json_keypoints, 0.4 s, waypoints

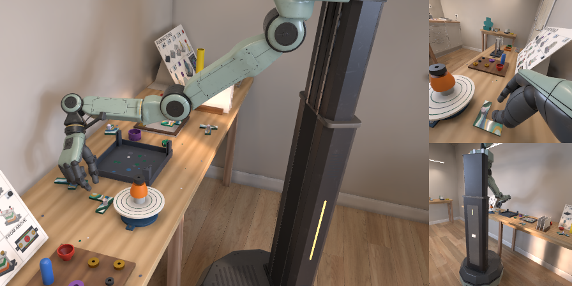R 664 34 881, -40 21 -89, 45 89 0, 11, tips 19 35 149, 21 78 150, 8 52 89, -13 49 79. Base. Camera 516 1171 1678, -19 -85 -49, -98 17 8
{"arm": {"points": [712.1, 8.9, 988.0, 656.5, 19.7, 881.1, 670.7, 47.7, 881.1], "thumb": [19.4, 34.6, 148.7], "index": [20.6, 77.7, 150.2], "middle": [8.2, 52.3, 89.3], "ring": [-13.4, 48.6, 79.4]}, "base": [0.0, 0.0, 0.000]}

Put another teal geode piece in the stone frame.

{"arm": {"points": [673.2, 29.2, 934.5, 617.7, 40.0, 827.5, 631.9, 68.0, 827.6], "thumb": [19.3, 33.8, 148.8], "index": [20.5, 77.6, 150.1], "middle": [7.8, 52.6, 89.1], "ring": [-13.4, 48.6, 78.7]}}
